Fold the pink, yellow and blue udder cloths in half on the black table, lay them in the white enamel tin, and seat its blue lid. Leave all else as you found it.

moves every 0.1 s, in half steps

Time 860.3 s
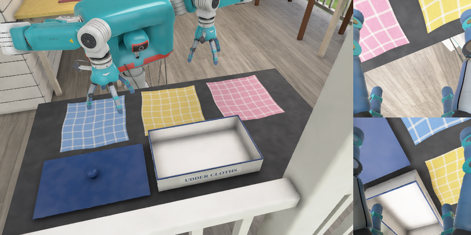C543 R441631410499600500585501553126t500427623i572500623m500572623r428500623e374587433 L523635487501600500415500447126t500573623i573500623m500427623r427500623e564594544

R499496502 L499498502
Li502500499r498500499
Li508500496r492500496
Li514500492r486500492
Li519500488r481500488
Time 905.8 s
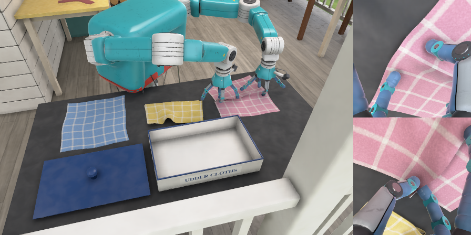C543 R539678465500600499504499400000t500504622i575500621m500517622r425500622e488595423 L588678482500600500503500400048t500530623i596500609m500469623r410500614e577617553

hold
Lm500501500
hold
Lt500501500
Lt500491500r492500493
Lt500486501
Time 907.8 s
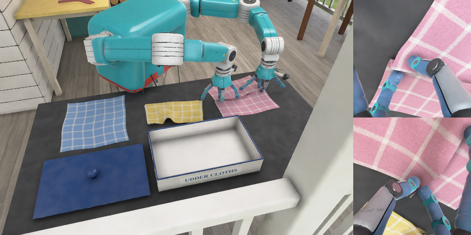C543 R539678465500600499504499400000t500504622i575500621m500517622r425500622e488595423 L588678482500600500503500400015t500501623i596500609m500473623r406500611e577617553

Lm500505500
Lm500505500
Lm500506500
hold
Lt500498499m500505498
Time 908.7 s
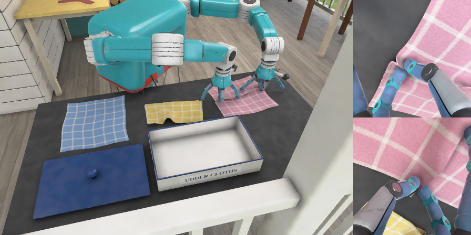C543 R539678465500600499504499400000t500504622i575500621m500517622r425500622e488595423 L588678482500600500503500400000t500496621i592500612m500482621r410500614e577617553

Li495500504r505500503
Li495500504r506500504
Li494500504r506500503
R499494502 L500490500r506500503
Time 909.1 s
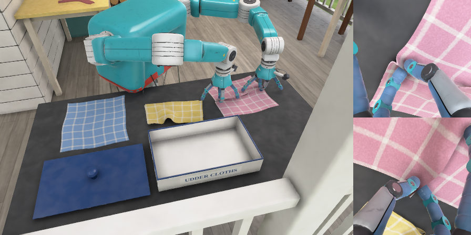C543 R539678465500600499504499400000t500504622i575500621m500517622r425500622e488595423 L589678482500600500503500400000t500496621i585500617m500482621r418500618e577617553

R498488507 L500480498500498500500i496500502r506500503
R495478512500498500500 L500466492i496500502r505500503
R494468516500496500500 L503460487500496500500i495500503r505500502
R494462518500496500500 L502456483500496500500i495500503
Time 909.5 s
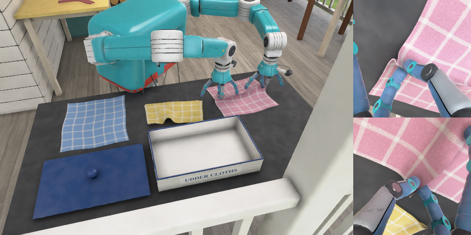C543 R539673468500600499506499400000t500504622i575500621m500517622r425500622e488593424 L589672480500600500506500400000t500496621i580500620m500482621r424500621e577614551

R495462520500496500500 L502458483500496500500
R495474514 L500472490i498500501
L500488498
hold
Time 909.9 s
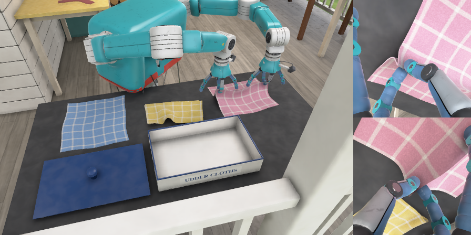C543 R538669470500600499507499400000t500504622i575500621m500517622r425500622e488590425 L590667478500600500507500400000t500496621i578500621m500482621r425500622e576611549

hold
hold
R492476525500496500500 L493476524500496498500
R485454549500492500500 L489454548500492500500
R481440566500490500500 L485438565498490500500
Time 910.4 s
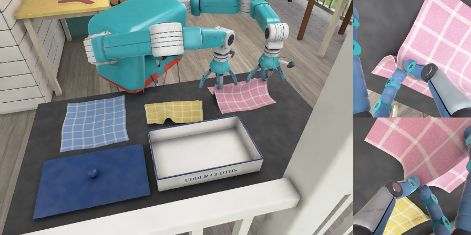C543 R537664475500600499510499400000t500504622i575500621m500517622r425500622e488588427 L589663483500600500510500400000t500496621i577500621m500482621r425500622e577609554

R480438569500490500500 L484436570500490500500
R481438566500492500500e502460541 L483436568500492500500
R481440566 L483440568i499500500
R483448564502496500500 L484448563500498502500
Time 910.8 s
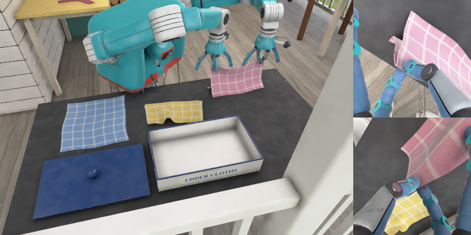C543 R533651489500600499515499401000t500504622i575500621m500517622r425500622e489580435 L585650498501600499515499401000t500496621i577500621m500482621r425500622e579601570

R485460557 L486458555
R488476544 L489474542500498500500i499500500
R491492531 L493492531
R500512498 L498512500
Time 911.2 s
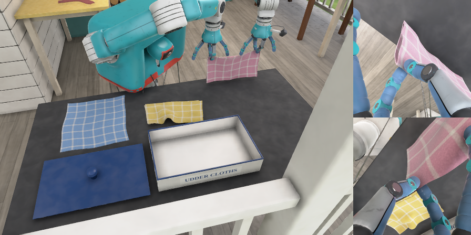C543 R531646499500600500516500401000t500504622i575500621m500517622r425500622e489577441 L583645508501600499516499401000t500496621i576500622m500482621r425500622e579598579

R507526468 L507526468
R512534446 L512536448e502514450
R515536441 L513538441
R514540439 L512538439
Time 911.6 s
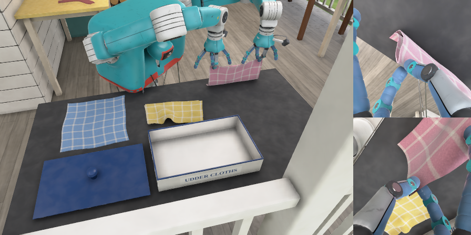C543 R533653490500600500516500401000t500504622i575500621m500517622r425500622e489581435 L585652498500600500516500401000t500496621i575500622m500482621r425500622e579602570

R514542439 L512542439
R514546439 L514546439
R513546441e495524470 L513548441
R511546444 L512546446
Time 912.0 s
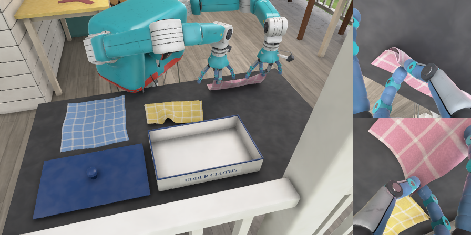C543 R536664476500600500517500401000t500504622i575500621m500517622r425500622e488587427 L589662485500600500516500401000t500496621i575500622m500482621r425500622e578608556

R512544448 L510544448
R513542450 L511542450
R511536452 L510536454
R509528461 L507528461
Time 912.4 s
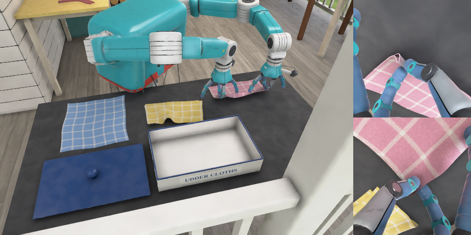C543 R539673465500600501516501401000t500504622i575500621m500517622r425500622e487594421 L591672474500600500517500401000t500496621i575500622m500482621r425500622e574614543

R507524468 L506522466
R506518472 L506518472
R505512476 L505512478
R501504487 L501504487
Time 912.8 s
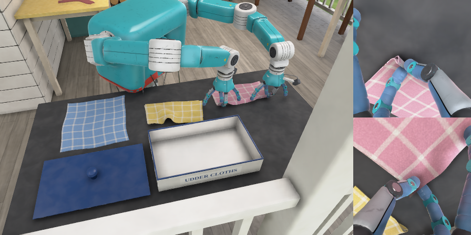C543 R540678458500600501517501401000t500504622i575500621m500517622r425500622e486597418 L593677467500600499517499401000t500496621i575500622m500482621r425500622e569617535

L499498496500500498500
hold
hold
R501498496t500508494i502500500m500483491r498500499 L499496496t500493494i502500499m500513494r498500499
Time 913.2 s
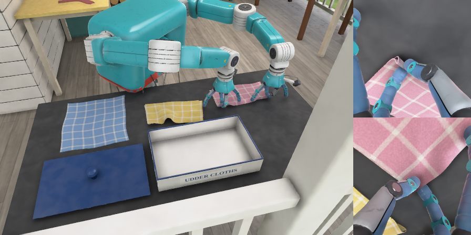C543 R541678458500600500517500401000t500504622i575500621m500517622r425500622e486598418 L593677466500600499517499401000t500496621i575500622m500482621r425500622e569617534

R502496493t500493499i508500496m500493496r492500496 L501496494t500508500i509500496m500505498r492500496
R502494491t500478502i514500492m500505500r485500491 L500496492t500521502i516500491m500495501r485500492
R500494492t500473503m500510501r486500492 L500494490t500525502i515500491m500490502r482500489
R502494489t500477501i511500492r489500493 L502492489t500523501i512500491r486500491
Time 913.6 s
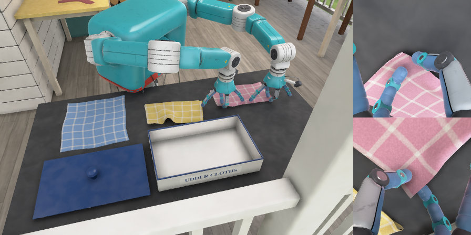C543 R541678456500600500517500401021t500485623i587500615m500519622r412500615e486598418 L593676464500600499517499401020t500514623i589500614m500480622r411500614e567617532

R501490487t500488500i509500493r493500495 L502488489t500513500
R500476492r495500496 L500476492t500505500
R499460496t500499500 L499460496i503500497
R498436499r498500498e490464502 L496436499r498500498
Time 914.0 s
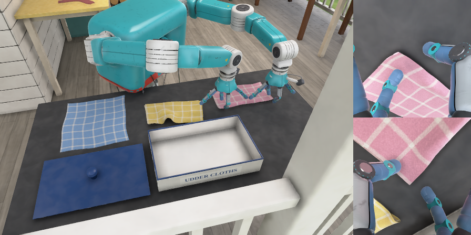C543 R542673454500600500517500401039t500473623i596500609m500526623r404500609e484596416 L594672462500600499517499401039t500526623i594500611m500474623r405500610e565615529

R495418495500496500500 L490418500500496500500i503500497
R484422475500486500500 L467422498500486500500i502500498
R473440455500476500500 L439440494500476500500
R467466440498470500500 L422466492500470502500
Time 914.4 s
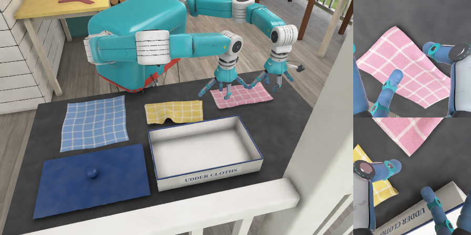C543 R538658449500600500526500403039t500474623i594500611m500526623r404500609e478588413 L587657462501600499526499404039t500526623i594500611m500474623r408500613e566607531

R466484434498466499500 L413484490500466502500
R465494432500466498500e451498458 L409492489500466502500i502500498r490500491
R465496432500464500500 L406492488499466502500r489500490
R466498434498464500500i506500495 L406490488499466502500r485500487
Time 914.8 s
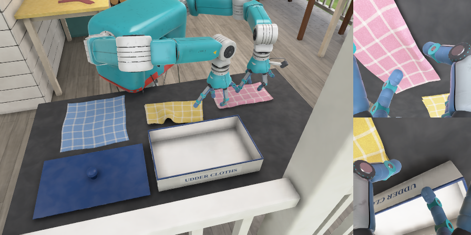C543 R531656434502600500550499413039t500474623i592500612m500526623r404500608e466587403 L569655460501600500550500413039t500526623i593500612m500474623r412500615e566604532

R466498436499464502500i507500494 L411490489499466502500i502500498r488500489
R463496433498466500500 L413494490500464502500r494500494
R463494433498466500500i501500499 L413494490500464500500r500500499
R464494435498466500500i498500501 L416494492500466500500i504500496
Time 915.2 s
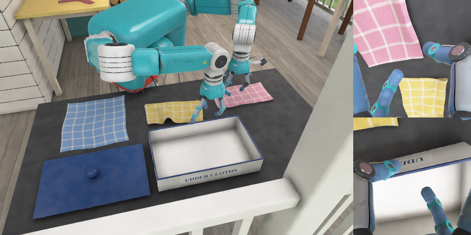C543 R523656420501600500571499429039t500474623i598500607m500526623r404500608e455589396 L551654457501600500571499430039t500526623i592500612m500474623r404500608e563602528

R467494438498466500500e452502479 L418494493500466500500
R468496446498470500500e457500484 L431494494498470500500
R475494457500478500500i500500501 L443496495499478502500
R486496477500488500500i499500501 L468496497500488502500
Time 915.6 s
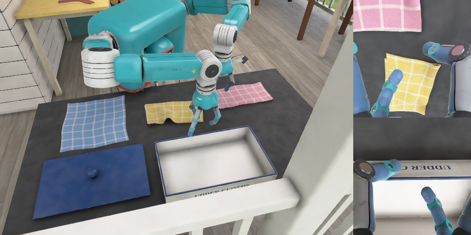C543 R517655408501600500584499446039t500474623i596500608m500526623r404500608e447590392 L535654456500600499584499446039t500526623i592500612m500474623r406500611e559600524

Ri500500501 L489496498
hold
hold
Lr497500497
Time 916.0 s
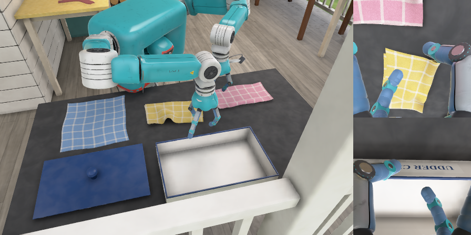C543 R517655407501600500585499448039t500474623i596500608m500526623r404500608e446590392 L534653456500600500585500448039t500526623i592500612m500474623r406500611e558600523

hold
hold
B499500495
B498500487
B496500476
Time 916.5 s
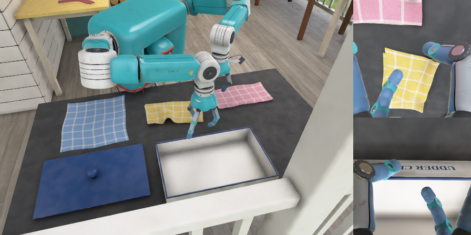C543 R515655406501600500585499447039t500474623i596500609m500526623r404500608e444590392 L533654455500600500585500447039t500526623i592500612m500474623r406500611e558600522

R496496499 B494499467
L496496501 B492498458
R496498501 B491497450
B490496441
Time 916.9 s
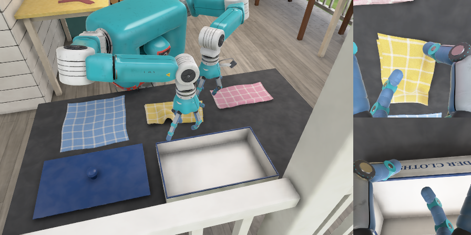C543 R499655403501600499578499438039t500474623i596500609m500526623r404500608e427590397 L523653450500600500578500438039t500526623i592500612m500474623r406500611e555600514

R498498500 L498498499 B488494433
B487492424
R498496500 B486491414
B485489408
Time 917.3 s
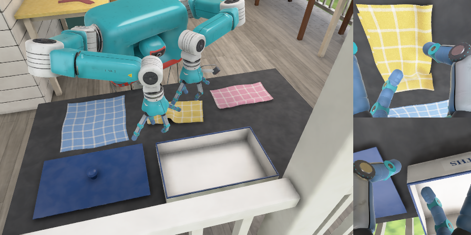C543 R474655401501600499566499425039t500474623i596500609m500526623r404500608e402590408 L506653443500600500566500425039t500526623i592500612m500474623r406500611e549600500

B484486404
R498498500 L498498500 B483484399
B482481397
B482479394
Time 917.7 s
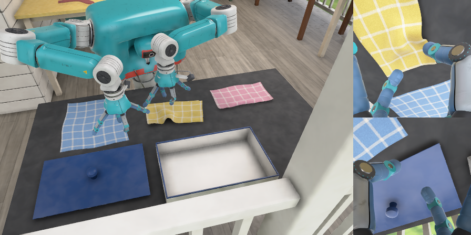C543 R443655405501600499548499412039t500474623i596500609m500526623r404500608e374590427 L483653438500600500548500412039t500526623i592500612m500474623r406500611e538600485

B483476395
B483474397
B484471403
B485468409
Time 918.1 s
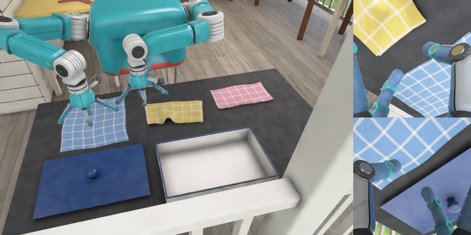C543 R414655414501600499527499404039t500474623i596500609m500526623r404500608e352590451 L460653438500600500527500404039t500526623i592500612m500474623r406500611e524600471

B486465416
B487463422
B489461428
B492459436
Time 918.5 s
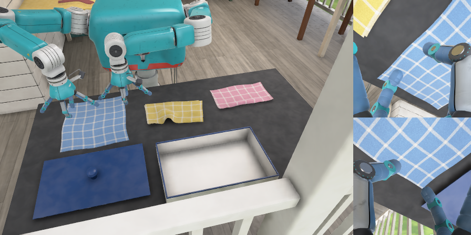C543 R395655425501600499512499401039t500474623i596500609m500526623r404500608e340590471 L445653441500600500512500401039t500526623i592500612m500474623r406500611e512600464

B495457445
B498456455
R502496500
hold
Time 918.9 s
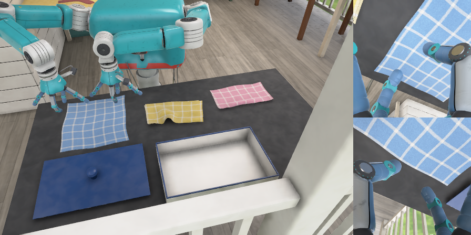C543 R384655433500600499502499400039t500474623i596500609m500526623r404500608e334590484 L435653444500600500502500400039t500526623i592500612m500474623r406500611e505600460

L500498500
R504500499
L505496503
R501496504
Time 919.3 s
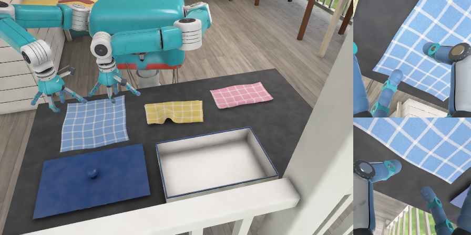C543 R384655432500600499502499400039t500474623i596500609m500526623r404500608e334590483 L435653443500600500502500400039t500526623i592500612m500474623r406500611e505600459

hold
hold
hold
R495522503500502500500t500496500m500505500 L499522504502502500500t500505500m500495501 B500500501
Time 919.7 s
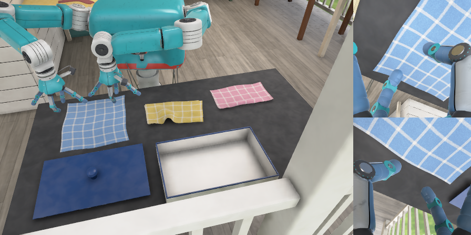C543 R384655432500600499502499400039t500474623i596500609m500526623r404500608e334590484 L435654443500600500502500400039t500526623i592500612m500474623r406500611e505600459

R490548509 L498548507
R485562508498504500500 L497564511502504500500m500496500
R503566497498500500500 L508566498t500501500
R507566494 L512564497
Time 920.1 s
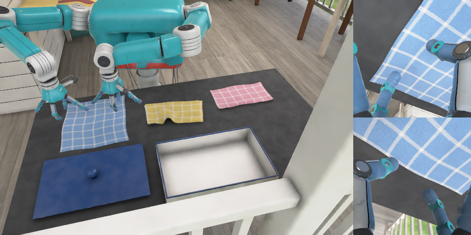C543 R383668433500600498501498400047t500470623i596500609m500530623r404500608e333596483 L436667444500600502500502400048t500531623i592500612m500470623r406500611e505607459

R499552504 L501552506
R492540508500502500500 L493542506
R493534506500502500500e500508498 L494534501
R496524501e501504498 L496524501
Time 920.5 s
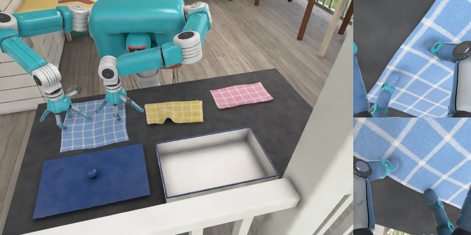C543 R383678433500600498500498400048t500470623i596500609m500531623r404500608e333600480 L436677444500600502500502400048t500531623i592500612m500469623r406500611e505613459

R499514502 L499514502
L500506502
R499504502
hold
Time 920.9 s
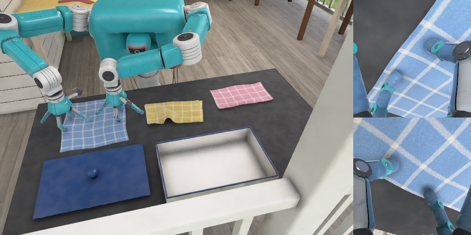C543 R383680433500600498500498400047t500470623i596500609m500531623r404500608e333601480 L435678444500600501501501400048t500530623i592500612m500469623r406500611e504614459

hold
Rt500498501 Lt500485501
Lt500486502
L499504504502502500500t500484500
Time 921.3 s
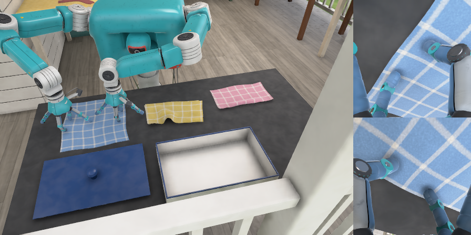C543 R383680433500600498500498400047t500470623i596500609m500531623r404500608e333601480 L435678443500600500501500400044t500526626i592500612m500469623r406500611e504614459

Rt500498501 Lt500479495
Lt500477493
Lt500481493
Rt500497501 Lt500489496
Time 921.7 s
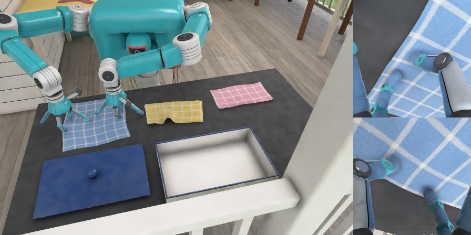C543 R383680433500600499500499400047t500470623i596500609m500531623r404500608e333601480 L435679444500600501500501400021t500505621i592500612m500471622r406500611e504614459

hold
Lt500499500
hold
hold
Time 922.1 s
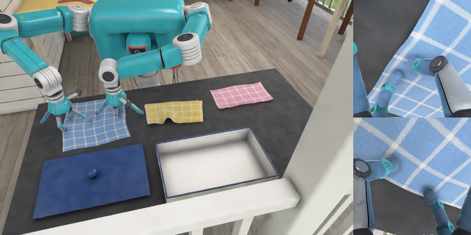C543 R383680433500600498500498400047t500470623i596500609m500531623r404500608e333601480 L435679444500600502500502400016t500501620i592500612m500471622r406500611e504614459

Rt500514501
Rt500513502
Rt500515500
Rt500520496
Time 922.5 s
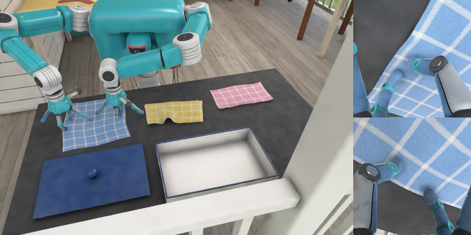C543 R383679434500600500501500400042t500475626i596500609m500531623r404500608e333601480 L435679445500600501500501400016t500501620i592500612m500472622r406500611e504614459

Rt500522494
Rt500520494
hold
hold
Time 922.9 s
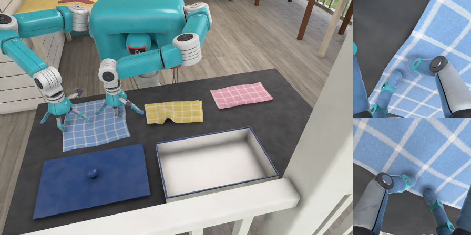C543 R383680433500600498501498400017t500498620i596500609m500529622r404500608e333601480 L435679444500600502500502400016t500501620i592500612m500471622r406500611e504614459

hold
R499494502t500490502m500494501 L500494500t500511502i503500497m500506501r498500498
R499490502t500472503m500503501 L500490500t500528504m500498502
R499486502t500469503m500507501 L500486500t500530503m500493501
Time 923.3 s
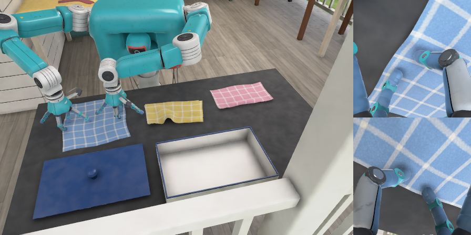C543 R382679433500600498500498400034t500481623i596500609m500529623r404500608e333601480 L435678444500600502500502400034t500519623i592500612m500472623r407500612e504614459

R500484502t500478501 L500484502t500522501r498500498
R500482502m500504500 L500482502m500495500r498500498
R500482502 L500482502r498500498
R500484502 L500484502r496500496
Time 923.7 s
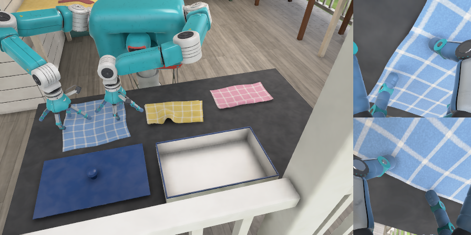C543 R383676433500600498500498400055t500466623i596500609m500534623r404500608e333599481 L435675444500600501500501400056t500534623i592500612m500465624r408500613e504612459

R500484500 L500484502
R500484500 L500486500
R500486502 L500486500
R500488502 L500488502
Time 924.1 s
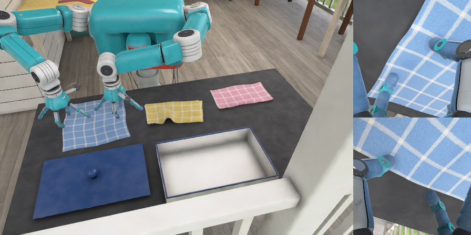C543 R383674433500600498500498400055t500466623i596500609m500534623r404500608e333598481 L435672444500600501500501400056t500535623i592500612m500465624r408500612e505611459

R499488502 L500488502
hold
R500496502
hold
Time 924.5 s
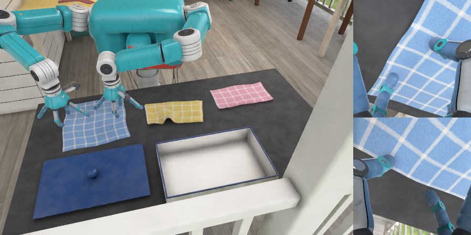C543 R382673433500600498500498400055t500466623i596500609m500534623r404500608e332598482 L435671444500600501500501400056t500535623i592500612m500465624r408500612e505610459

hold
R504504499 L498504509
R505512497 L496512515
R504518499 L497518511
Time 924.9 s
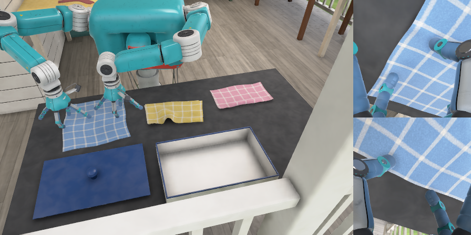C543 R383675432500600498500498400055t500466623i596500609m500534623r404500608e333599481 L435673446500600501500501400056t500535623i592500612m500465624r408500612e504611459

R500520502 L497520505
R500518502 L499518502
R500512500 L500514502
R500508502 L500510502
